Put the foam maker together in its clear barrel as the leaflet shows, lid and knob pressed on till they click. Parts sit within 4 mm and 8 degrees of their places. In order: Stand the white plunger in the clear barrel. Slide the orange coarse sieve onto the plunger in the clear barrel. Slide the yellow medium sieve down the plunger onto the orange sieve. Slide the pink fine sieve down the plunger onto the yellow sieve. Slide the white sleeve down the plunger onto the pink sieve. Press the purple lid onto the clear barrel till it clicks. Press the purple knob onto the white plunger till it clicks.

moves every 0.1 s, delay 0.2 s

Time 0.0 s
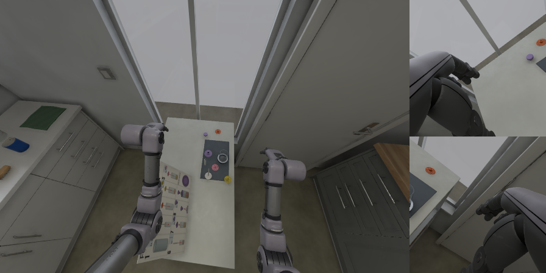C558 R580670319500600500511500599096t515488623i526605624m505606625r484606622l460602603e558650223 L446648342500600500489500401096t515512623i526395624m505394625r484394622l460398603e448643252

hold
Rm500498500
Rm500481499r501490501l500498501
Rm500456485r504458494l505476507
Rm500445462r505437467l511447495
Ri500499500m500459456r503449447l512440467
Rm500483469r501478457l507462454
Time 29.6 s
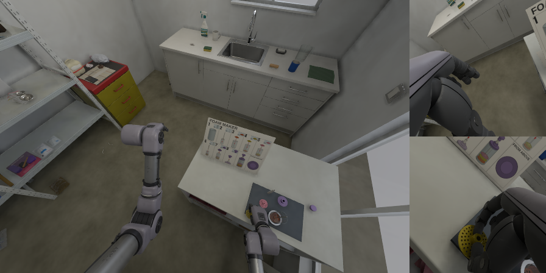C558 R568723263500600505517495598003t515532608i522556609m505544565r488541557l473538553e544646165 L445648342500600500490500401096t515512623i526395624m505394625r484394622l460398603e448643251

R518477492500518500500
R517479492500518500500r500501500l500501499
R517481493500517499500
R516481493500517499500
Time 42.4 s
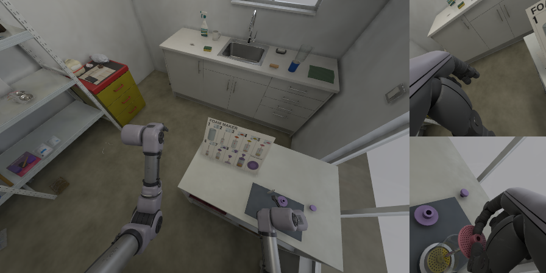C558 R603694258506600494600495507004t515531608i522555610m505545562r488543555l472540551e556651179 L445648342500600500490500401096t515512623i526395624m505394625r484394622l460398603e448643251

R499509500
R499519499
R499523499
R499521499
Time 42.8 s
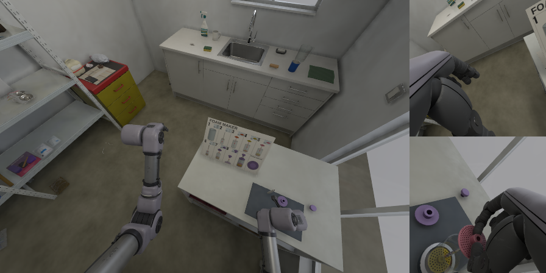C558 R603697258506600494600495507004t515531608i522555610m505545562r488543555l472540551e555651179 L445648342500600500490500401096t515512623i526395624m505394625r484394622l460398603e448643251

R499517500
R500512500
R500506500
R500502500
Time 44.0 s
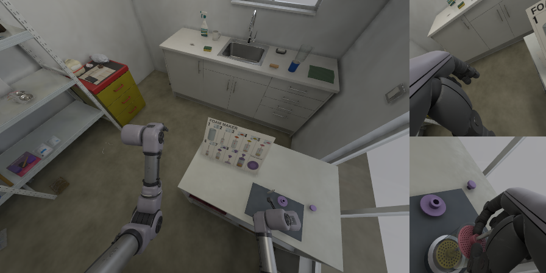C558 R602706258506600494600495507006t515530608i522556611m505545562r488543555l472540551e555651180 L445648342500600500490500401096t515512623i526395624m505394625r484394622l460398603e448643251

R500481502t500497500i500503500
R500481505500499500500t500493501i501509499m500499503r500499503l500499502
R501488516500497500500t500492500i501512499m500498507r500499505l500499504
R501497527501494500500m500498508r500499506l500499504
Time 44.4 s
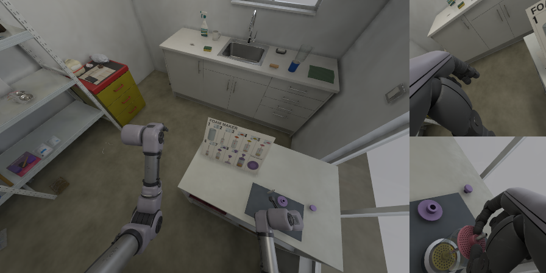C558 R602699258506600494600495508009t515528608i522559610m505545562r488543556l472540551e555651179 L445648342500600500490500401096t515512623i526395624m505394625r484394622l460398603e448643251

R501504534502491501500t501499499m500499507r500499506l500499505
R501509536502488501500t501501500m500500505r500499505l500499504
R501511535503486501500t501502500r500499504l500499504
R501511534503486501500
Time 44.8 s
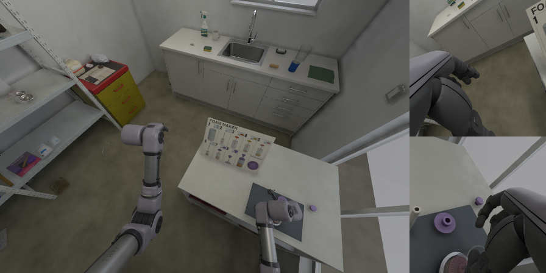C558 R603699270505600496598496518020t515521608i523570609m505543571r489541563l473538557e555653186 L445648342500600500490500401096t515512623i526395624m505394625r484394622l460398603e448643251

R501513534503487500500t500501500
R501513534503489500500m500500501
R500512529502493500500
R500508519501497500500
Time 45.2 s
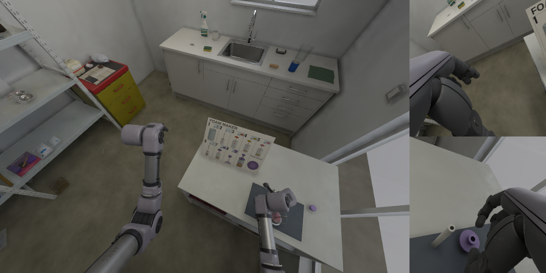C558 R603705287505600501592495538018t516523608i523570610m505543574r489540566l473537559e558654198 L445648342500600500490500401096t515512623i526395624m505394625r484394622l460398603e448643251

R500504509
R500501503
hold
hold
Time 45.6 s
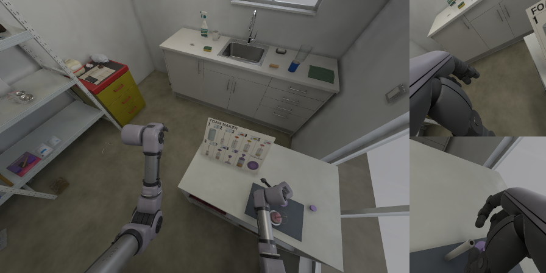C558 R603707292505600502591495541018t516523608i523570610m505543574r489540566l473537559e558654202 L445648342500600500490500401096t515512623i526395624m505394625r484394622l460398603e448643251

R501506500t500503500i500497500
R501512500t500504500i500495500
R501513500t500504500
R500511500i500495500
R500509500i500495500
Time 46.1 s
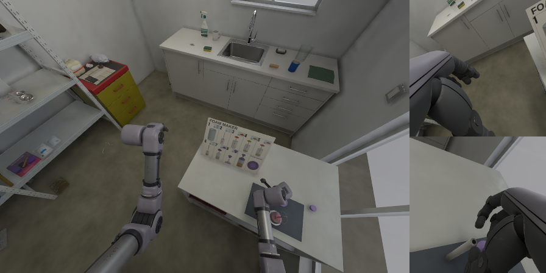C558 R603709292505600502591495541015t516525608i523567610m505543574r489540566l473537559e558654202 L445648342500600500490500401096t515512623i526395624m505394625r484394622l460398603e448643251

R500506500t500502500i500495500
R500503500t500502500i500495500
Rt500503500i500495500
Rt500504500i500495500
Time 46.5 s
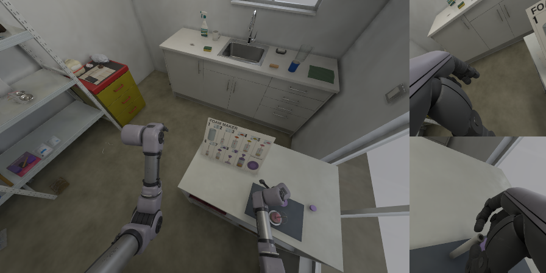C558 R603713292505600502591495541009t516528608i522561610m505543574r489540566l473537559e558654203 L445648342500600500490500401096t515512623i526395624m505394625r484394622l460398603e448643251

Rt500504500i500495500
Rt500504500i500495500
Rt500501499i500498499
Rt501504497i500496496m500500497r500500498l500500498
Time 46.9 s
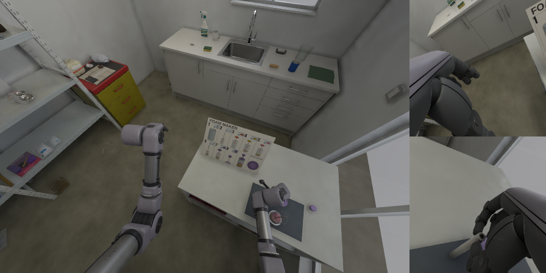C558 R603713292505600502591495541003t516532609i522555610m505543574r489540566l473537559e558654203 L445648342500600500490500401096t515512623i526395624m505394625r484394622l460398603e448643251

Rt501508496i499494495r500500497
Rm500500497l500500497
Rt501509497i499492496m500500497r500500497
R500499500m500500497r500500497l500500498
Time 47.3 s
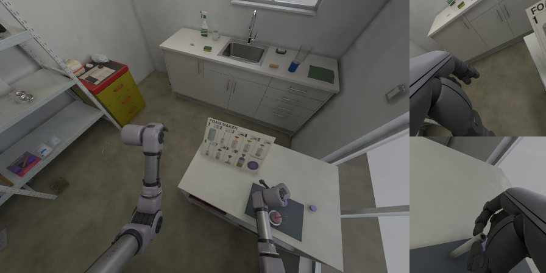C558 R603713292505600502591495541001t515532608i522554609m505543572r489540564l473537558e558654203 L445648342500600500490500401096t515512623i526395624m505394625r484394622l460398603e448643251

R500492500m500500497l500500498
R500483499t502507497i499493496m500500497r500500497l500500498
R500472494t502506498i500494497m500500497l500500498
R500464488m500500497r500501497l500501498
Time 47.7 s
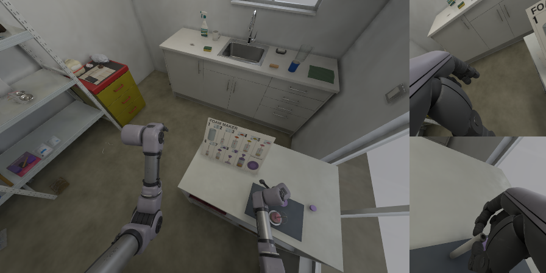C558 R603712292505600502591495541001t515533608i522554609m505543568r489540561l473537555e558654203 L445648342500600500490500401096t515512623i526395624m505394625r484394622l460398603e448643251

R500459480m500500497l500501498
R500460475t502507497i499493495m500501498r500501498
R500460471t502508497i499492495m500501498r500501499l500501499
R501462468m500501499r500501499l500501499
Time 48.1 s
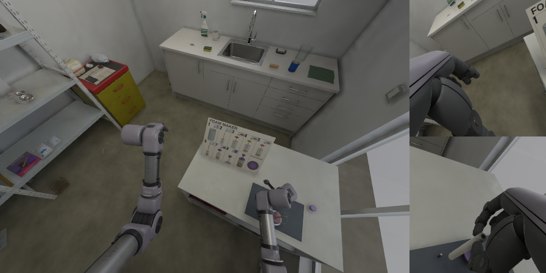C558 R603698288505600503591494541001t515533608i522554610m505543565r488541557l473538553e559654197 L445648342500600500490500401096t515512623i526395624m505394625r484394622l460398603e448643251

R501465466m500501499r500501499
R500467465l500501499
R500471467
R501479472
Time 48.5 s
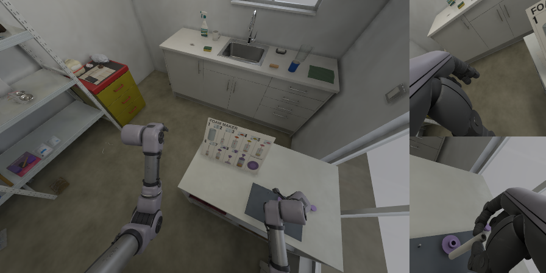C558 R604681274505600503591494541001t515533608i522554610m505545563r488542556l472539552e562652184 L445648342500600500490500401096t515512623i526395624m505394625r484394622l460398603e448643251

R501489479
R500498487
hold
R500501499
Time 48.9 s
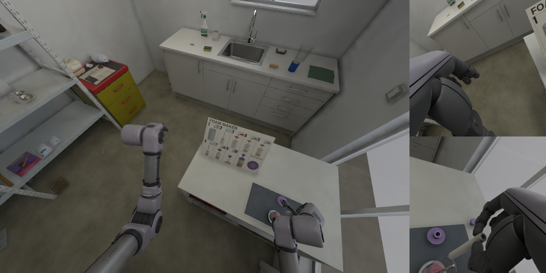C558 R604672262505600502591495541002t515533608i522554610m505545563r488543556l472540551e567648173 L445648342500600500490500401096t515512623i526395624m505394625r484394622l460398603e448643251

hold
hold
R500503496
R500506493
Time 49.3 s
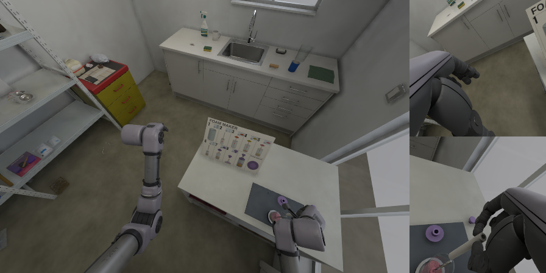C558 R604672260505600502591495541002t515533608i522554610m505545563r488543556l472540551e568648171 L445648342500600500490500401096t515512623i526395624m505394625r484394622l460398603e448643251

R500507494
R500507498
R500507501
R500506500
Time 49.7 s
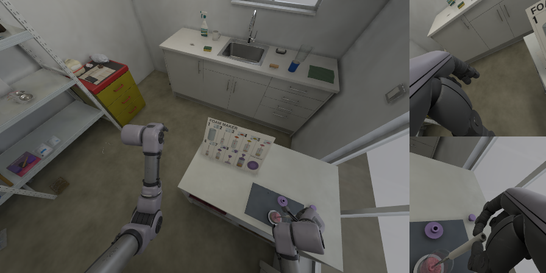C558 R604674258505600502591495541002t515533608i522554610m505545563r488543556l472540551e568647168 L445648342500600500490500401096t515512623i526395624m505394625r484394622l460398603e448643251

hold
R500501500
hold
hold
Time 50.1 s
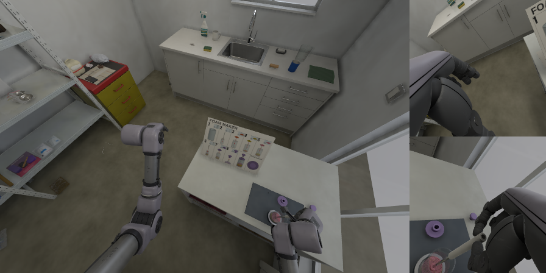C558 R604676258505600502591495541002t515533608i522554610m505545563r488543556l472540551e567646168 L445648342500600500490500401096t515512623i526395624m505394625r484394622l460398603e448643251

R499506501
R497512501
R496518501
R497523501
R499529500
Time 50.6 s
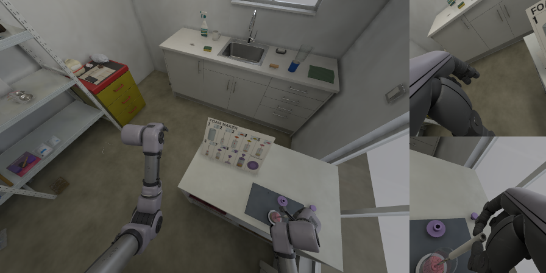C558 R603679259505600502591495541002t515533608i522554610m505545563r488543556l472540551e565647168 L445648342500600500490500401096t515512623i526395624m505394625r484394622l460398603e448643251

R500532500
R500533499
R500530500
R499523500
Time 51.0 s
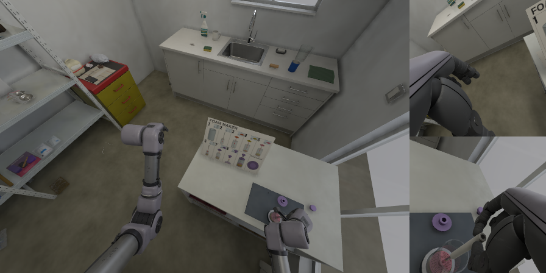C558 R603691259505600502591495541002t515533608i522554610m505545563r488543556l472540551e562647167 L445648342500600500490500401096t515512623i526395624m505394625r484394622l460398603e448643251

R500516500
R500508500
hold
Rt503508497i499491495
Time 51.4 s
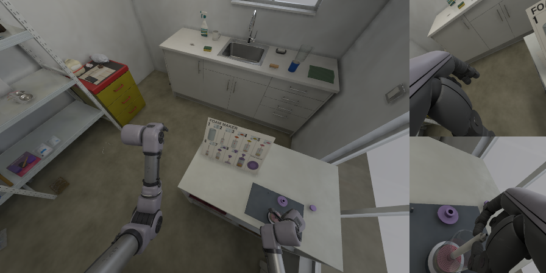C558 R602701259505600502591495541002t515533608i522554610m505545563r488543556l472540551e560647168 L445648342500600500490500401096t515512623i526395624m505394625r484394622l460398603e448643251

hold
Rt502506497i499493496
Rt501502499i500498499
R500499500t499500500i500501500
